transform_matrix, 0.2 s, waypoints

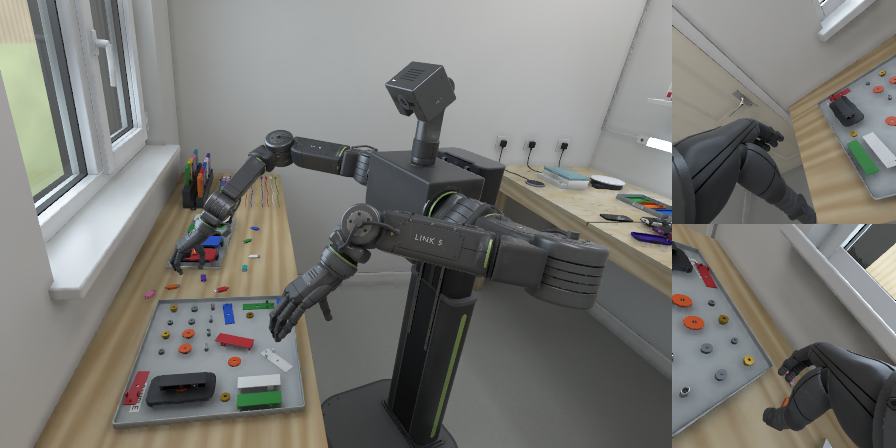R 606 -267 903, 0 0 -100, 100 9 0, 43, tips 12 12 104, 20 67 105, 5 67 105, -8 34 55, -18 33 50. L 476 273 1083, 0 0 -100, -100 0 0, 81, tips 13 10 103, 18 -89 104, 3 -90 105, -11 -90 102, -24 -88 86. Base. Camera 691 779 1525, -42 -81 -42, -90 43 8
right matrix: -0.094 0.996 -0.001 0.606 0.996 0.094 -0.002 -0.267 -0.002 -0.001 -1.000 0.903; gripper: 0.043; thumb: 0.012 0.012 0.104; index: 0.020 0.067 0.105; middle: 0.005 0.067 0.105; ring: -0.008 0.034 0.055; little: -0.018 0.033 0.050
left matrix: 0.001 -1.000 -0.002 0.476 -1.000 -0.001 0.000 0.273 0.000 0.002 -1.000 1.083; gripper: 0.081; thumb: 0.013 0.010 0.103; index: 0.018 -0.089 0.104; middle: 0.003 -0.090 0.105; ring: -0.011 -0.090 0.102; little: -0.024 -0.088 0.086
base: 0.000 0.000 0.000

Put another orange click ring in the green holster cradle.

right matrix: -0.167 0.986 -0.005 0.618 0.986 0.167 0.001 -0.188 0.002 -0.005 -1.000 0.900; index: 0.019 0.067 0.105
left matrix: 0.001 -1.000 -0.003 0.476 -1.000 -0.001 -0.001 0.273 0.001 0.003 -1.000 1.083
